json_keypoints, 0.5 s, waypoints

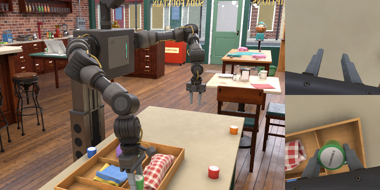R 577 -596 99, 16 1 -99, 8 -100 0, 46. L 505 269 152, 0 0 -100, 100 0 0, 40. Base. Camera 1000 -1351 657, -45 85 -26, 88 47 0
{"right": {"points": [557.0, -598.2, 217.5, 573.7, -563.6, 99.1, 579.3, -629.3, 99.0]}, "left": {"points": [505.2, 269.5, 272.4, 534.6, 269.5, 152.2, 474.8, 269.5, 152.5]}, "base": [0.0, 0.0, 0.000]}

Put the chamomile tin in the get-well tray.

{"right": {"points": [552.2, -607.5, 147.7, 569.3, -575.5, 29.3, 574.4, -636.8, 29.4]}, "left": {"points": [505.6, 269.9, 272.1, 535.0, 269.8, 152.0, 475.2, 269.8, 152.2]}}
